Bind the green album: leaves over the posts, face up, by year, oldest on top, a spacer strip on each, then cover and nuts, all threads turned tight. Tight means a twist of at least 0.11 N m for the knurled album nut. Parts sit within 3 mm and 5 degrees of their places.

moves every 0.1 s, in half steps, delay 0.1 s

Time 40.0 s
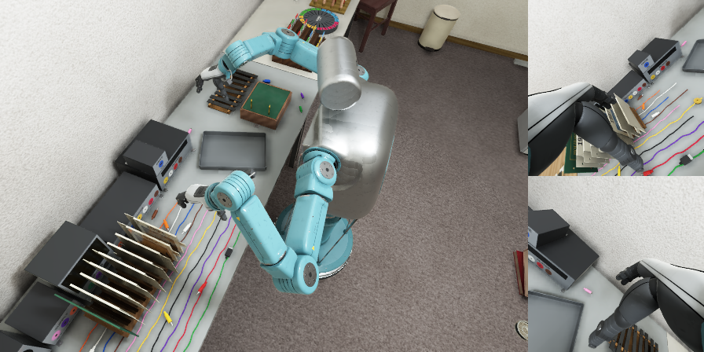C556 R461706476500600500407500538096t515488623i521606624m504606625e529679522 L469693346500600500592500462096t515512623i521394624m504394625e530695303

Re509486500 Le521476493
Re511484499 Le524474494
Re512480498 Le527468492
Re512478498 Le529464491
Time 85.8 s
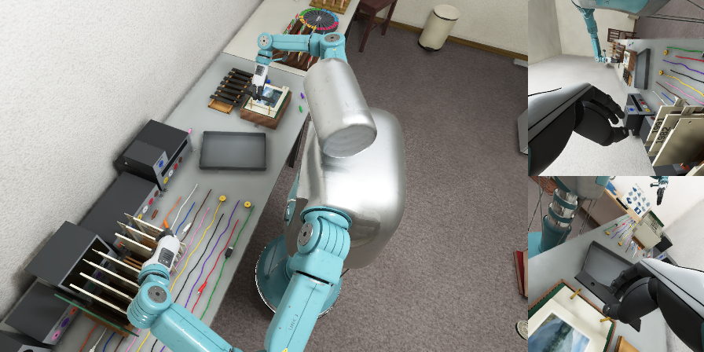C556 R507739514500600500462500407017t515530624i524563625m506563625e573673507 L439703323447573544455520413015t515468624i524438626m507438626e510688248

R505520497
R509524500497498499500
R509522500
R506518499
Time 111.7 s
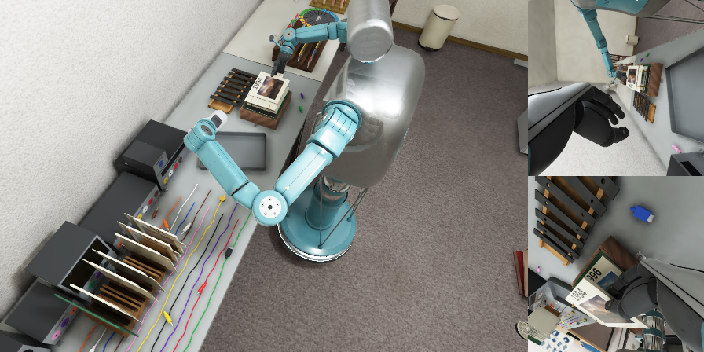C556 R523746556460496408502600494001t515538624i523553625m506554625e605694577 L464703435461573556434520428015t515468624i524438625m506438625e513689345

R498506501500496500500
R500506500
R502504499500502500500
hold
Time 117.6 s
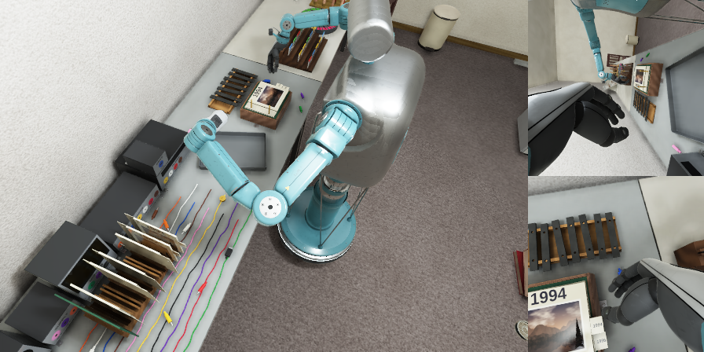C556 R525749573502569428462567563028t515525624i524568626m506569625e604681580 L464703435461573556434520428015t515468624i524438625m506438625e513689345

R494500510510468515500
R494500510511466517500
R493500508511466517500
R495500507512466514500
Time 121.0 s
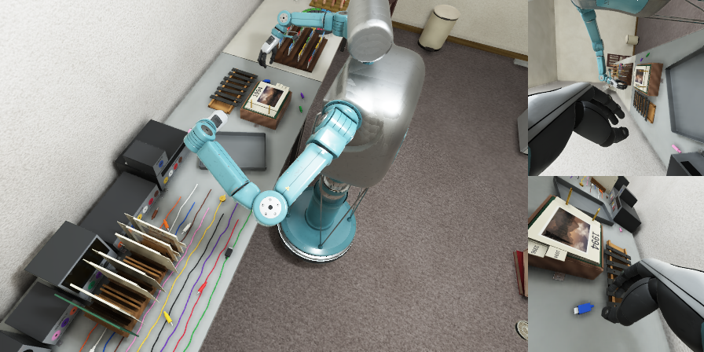C556 R517751588500600500420500440028t515525624i524568626m506569625e598688578 L464703435461573556434520428015t515468624i524438625m506438625e513689345

B499493534
B499490547
B499488557
B498487565
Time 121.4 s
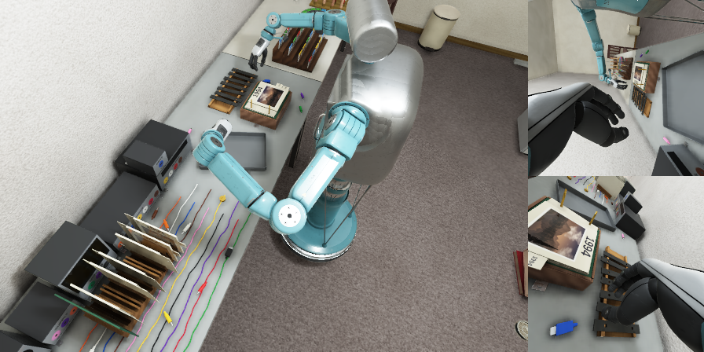C556 R503751580500600500427500431028t515525624i524568626m506569625e587688579 L468703422454573551443520420015t515468624i524438625m506438625e525689339

B498486570
B499486571
B499486570
B498487566
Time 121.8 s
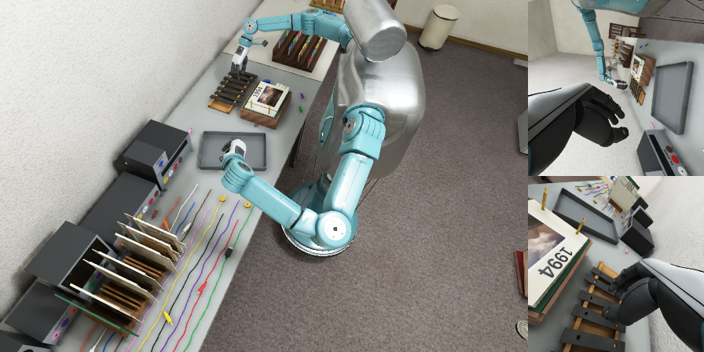C556 R480751561500600500444500417028t515525624i524568626m506569625e563688578 L480703399444573540461521410015t515468624i524438625m506438625e552689331

B498488559
B499490549
B499492537
B500495524
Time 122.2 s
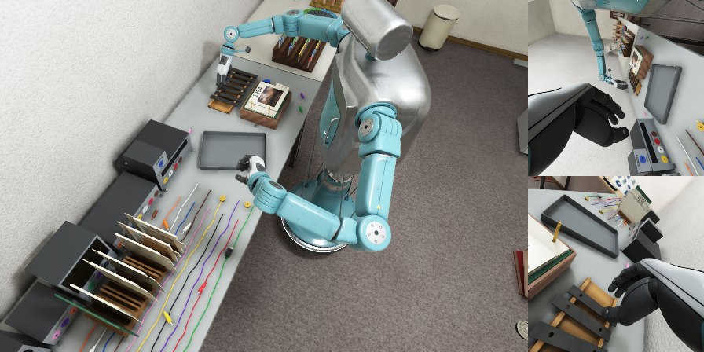C556 R465751543500600500459500409028t515525624i524568626m506569625e542688574 L492703383438573530477521405015t515468624i524438625m506438625e577689329

B500498510
hold
hold
hold
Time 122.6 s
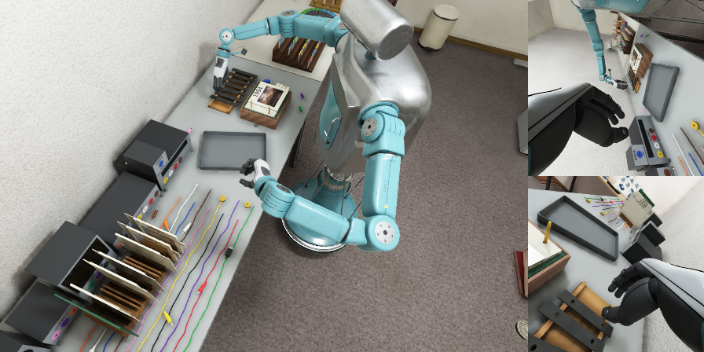C556 R463751540500600500462500408028t515525624i524568626m506569625e537688572 L495703381438573528480520404015t515468624i524438625m506438625e583689329

hold
R500510500
R501522502
R501538502
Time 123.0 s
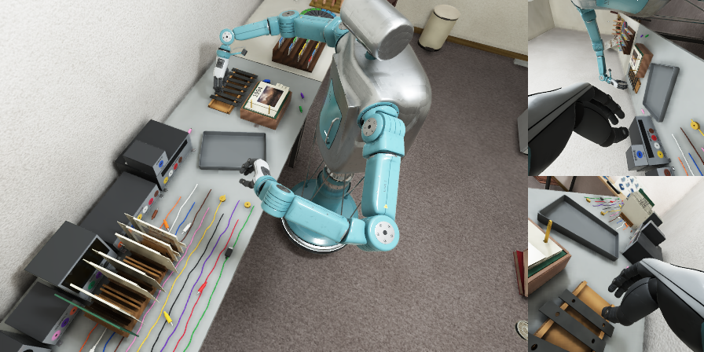C556 R463752540500600500462500408028t515525624i524568626m506569625e537688572 L495703381438573528480520404015t515468624i524438625m506438625e583689329

R501550502500502500500
R501556502
R500554504
R501548502
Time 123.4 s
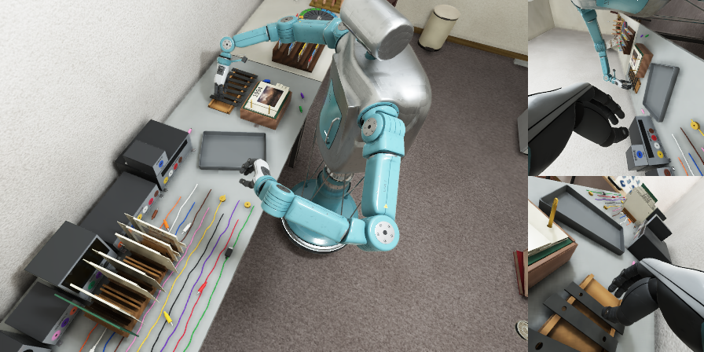C556 R463763540501600500461500408028t515525624i524568626m506569625e537693569 L495703381438573528480520404015t515468624i524438625m506438625e583689329

R500538500
R500528500
R500522500
R500516500
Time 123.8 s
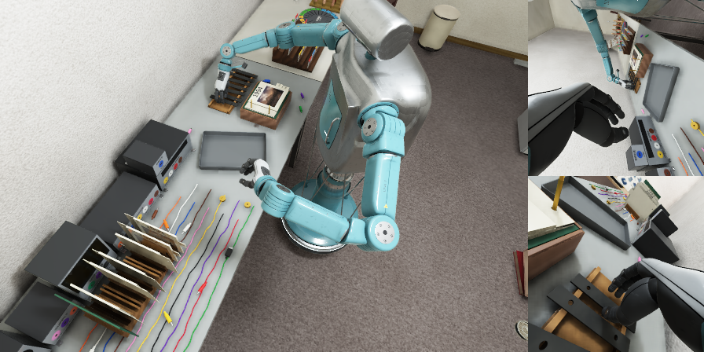C556 R463770540501600500461500408028t515525624i524568626m506569625e536697565 L495703381438573528480520404015t515468624i524438625m506438625e583689329

R500510500
R500506500
hold
hold
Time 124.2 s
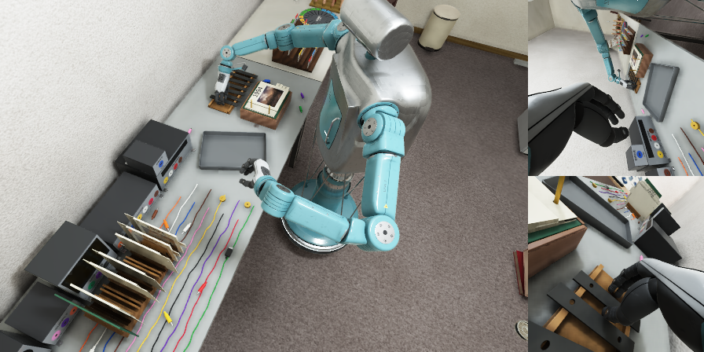C556 R463772540500600500461500408028t515525624i524568626m506569625e535699564 L495703381438573528480520404015t515468624i524438625m506438625e583689329

Rt501503500i500496500m500498500
Rt501506500i500494500m500495500
Ri500494500
Rt500505500i500494500m500495500
Rt500499500i500499500m500495500
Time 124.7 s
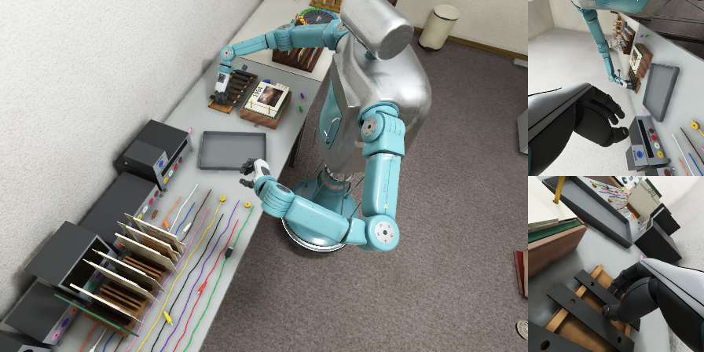C556 R463772540500600500461500408020t515529625i524564626m506565625e535699564 L495703381438573528480520404015t515468624i524438625m506438625e583689329

Rt500502499i499497499m500499500
Rt501507498i499496499m500499499
Rt501513497i499495498m500498498
Rt501513497i499494498m500497498
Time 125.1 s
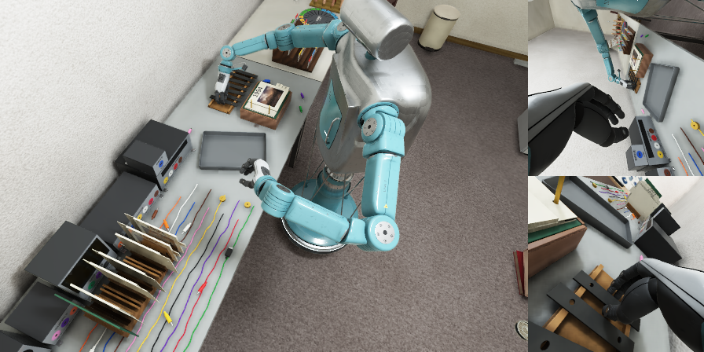C556 R463772540500600500461500408019t515529624i524562626m506563625e535699564 L495703381438573528480520404015t515468624i524438625m506438625e583689329

Rm500496498
Rm500495498
Rt501510497
hold
R500498500
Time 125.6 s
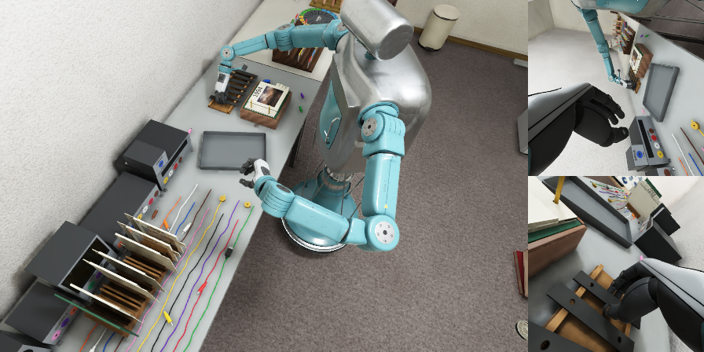C556 R463772540500600500461500408017t515530624i524563626m506564625e535699564 L495703381438573528480520404015t515468624i524438625m506438625e583689329

R500486500
R502472499
R511450494
R519432490e525458550
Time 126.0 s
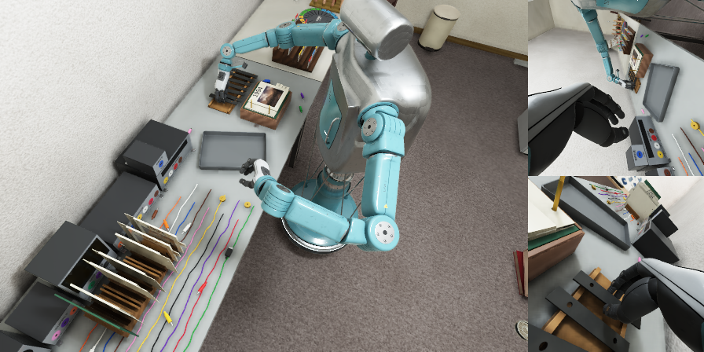C556 R464768540500600500461500408017t515530624i524563626m507563625e536697565 L495703381438573528480520404015t515468624i524438625m506438625e583689329

R532418480
R546412471500500500500
R560416463
R570428457
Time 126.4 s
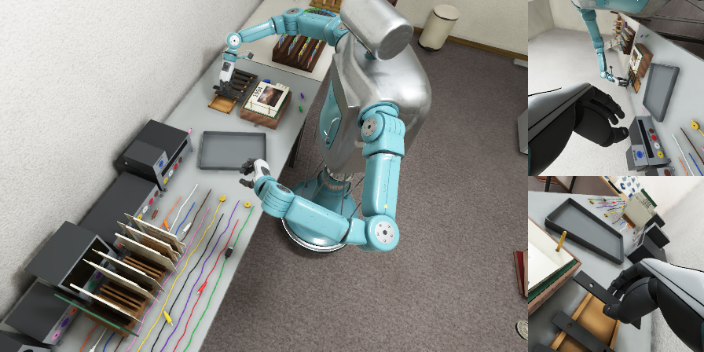C556 R471751535500600501461500408017t515530624i524563626m507563625e543688577 L495703381438573528480520404015t515468624i524438625m506438625e583689329

R580444450
R584460445
R591476442
R594490442
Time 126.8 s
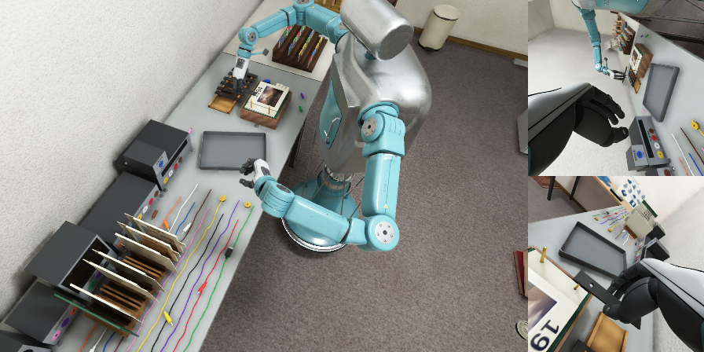C556 R488740525499600501460500408017t515530624i524563626m507563625e553681586 L495703381438573528480520404015t515468624i524438625m506438625e583689329

R585502447498498501500
R573510454
R553514467499498498500
R534516479
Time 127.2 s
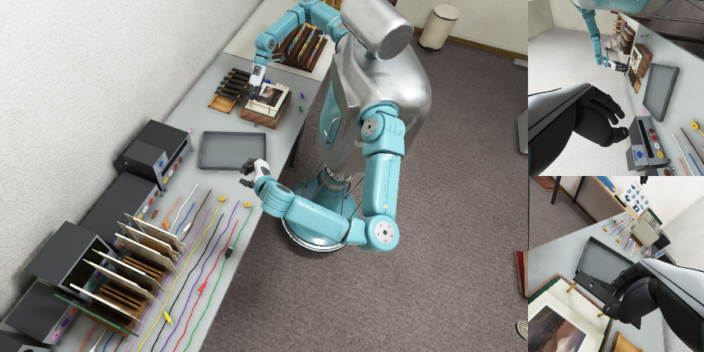C556 R505741514499600500461500408017t515530624i524563626m507563625e560679589 L495703381438573528480520404015t515468624i524438625m506438625e583689329

R515510490
Rt502511497
hold
hold
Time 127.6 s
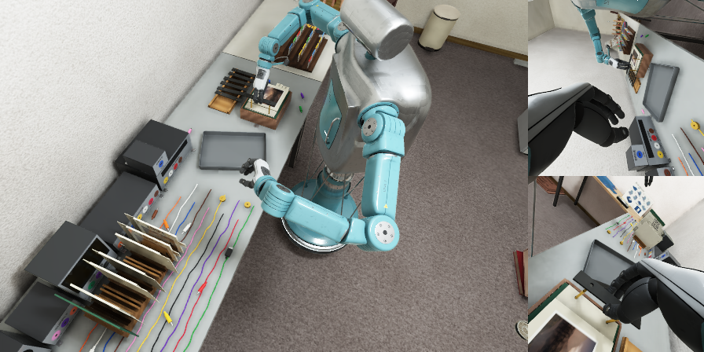C556 R508742512500600500462500408017t515530624i524563626m507563625e560680589 L495703381438573528480520404015t515468624i524438625m506438625e583689329

R501506502499502498500
R501510502497502499500
R502512504497502499500
R502512504496504497500
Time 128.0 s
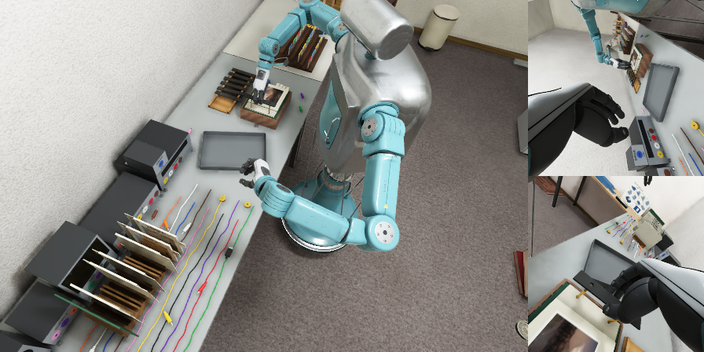C556 R509744512500600499461499408017t515530624i524563626m506563625e561680589 L495703381438573528480520404015t515468624i524438625m506438625e583689329

R501512502
R500512500
R500512500
R498512501
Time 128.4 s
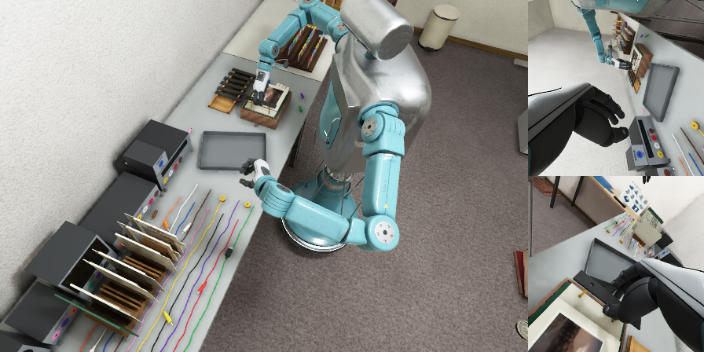C556 R509746513501600498459498409017t515530624i524563626m506563625e561681589 L495703381438573528480520404015t515468624i524438625m506438625e583689329

R498512501
R499510503500498500500
R502506499
R503504496
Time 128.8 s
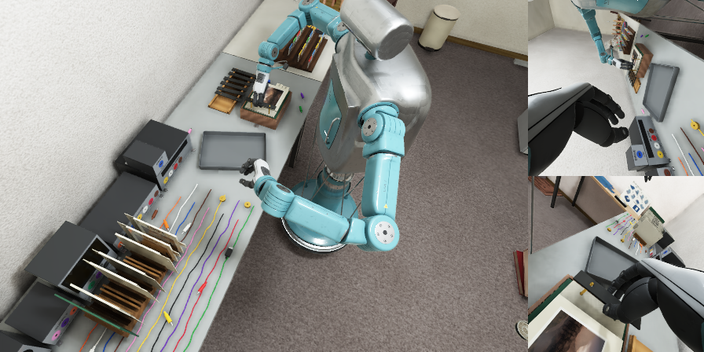C556 R509749513501600498460498408017t515530624i524563626m506563625e561682589 L495703381438573528480520404015t515468624i524438625m506438625e583689329

R503502496500502500500
R501502502
R498502501500502500500e498494501
R497502499
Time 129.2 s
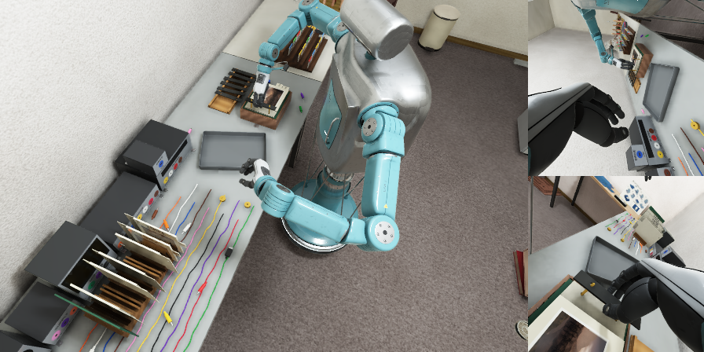C556 R509749513501600498459498409017t515530624i524563626m506563625e561682589 L495703381438573528480520404015t515468624i524438625m506438625e583689329

hold
R500502500500498500500
hold
hold
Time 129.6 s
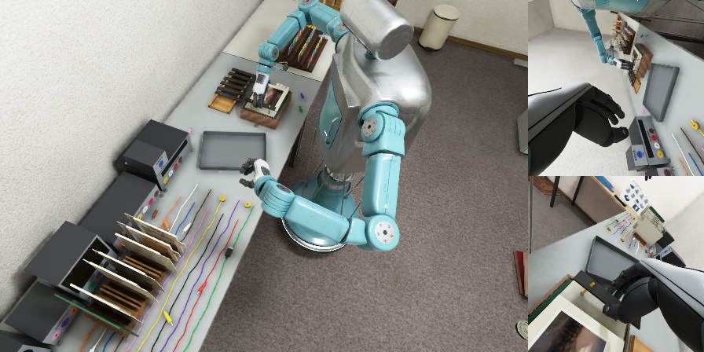C556 R509749513501600498459498409017t515530624i524562626m507563625e560682589 L495703381438573528480520404015t515468624i524438625m506438625e583689329

hold
R501506502
R501512502
R500518500
R500522500
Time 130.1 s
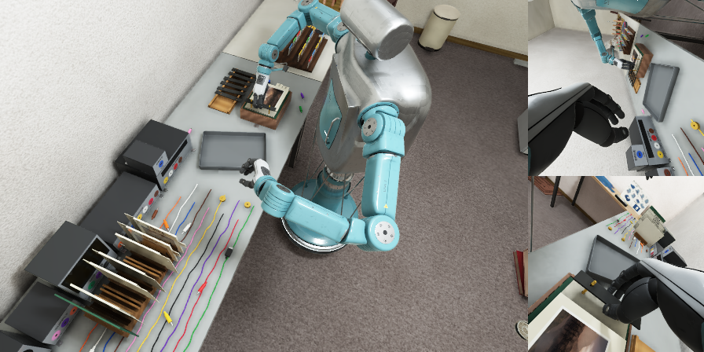C556 R509751513501600498460498409017t515530624i524563626m507563625e560682589 L495703381438573528480520404015t515468624i524438625m506438625e583689329

R500524500
R500524500
R500520500
R500514500t501508498i500495499m499497499
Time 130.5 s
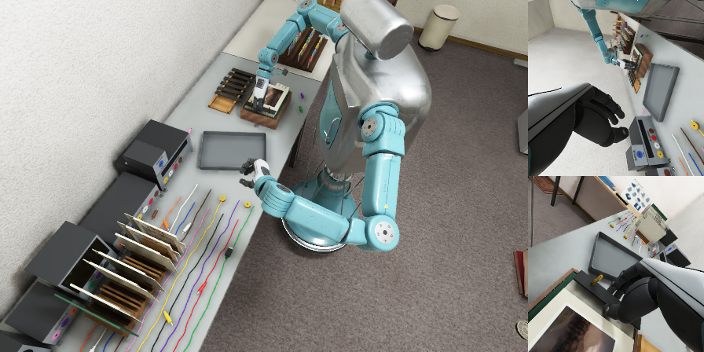C556 R509756513501600498459498409017t515530624i524563626m507563625e560684588 L495703381438573528480520404015t515468624i524438625m506438625e583689329

R500508500t500503500i500498500m500499500
Rt500499500i500501500m500501500
Rt500499500i499501500
Rt500498500i499502500m500502500
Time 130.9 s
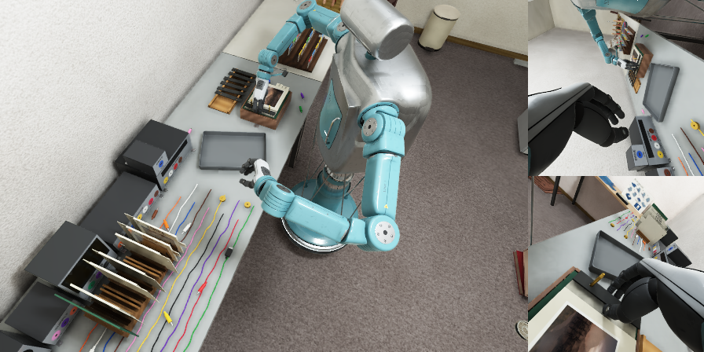C556 R509757513501600498460498409019t515530624i524564626m506564625e559685588 L495703381438573528480520404015t515468624i524438625m506438625e583689329

Rt500497500i500502500m500502500
Rt500496500i500503500m500503500
Rt500495500m500502500
Rt500495500m500501500
hold
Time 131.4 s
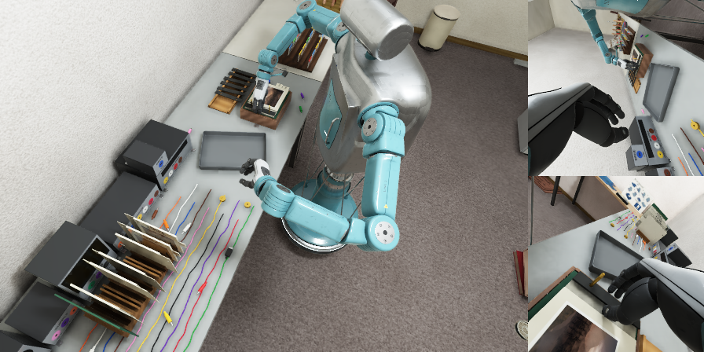C556 R509757513501600498460498409024t515528624i524567626m506567625e559685588 L495703381438573528480520404015t515468624i524438625m506438625e583689329

R501500502t500496501
R501488502
R500472500t500496501
R499450498t500498500
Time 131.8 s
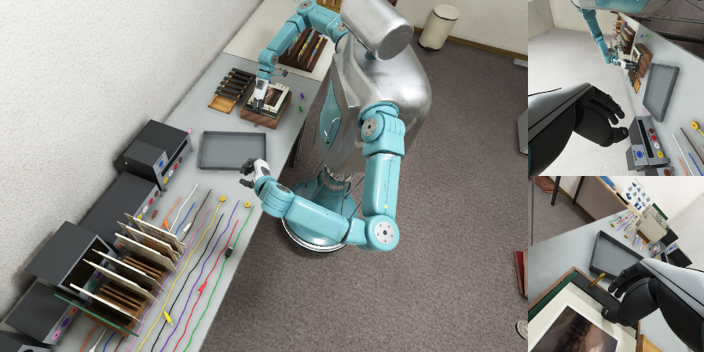C556 R509757513501600498459499409027t515525624i524567626m506568625e560684588 L495703381438573528480520404015t515468624i524438625m506438625e583689329

R499438498t500501500i500501500
R500446500t500502500
R500460500i500501499m500501500
R500480500
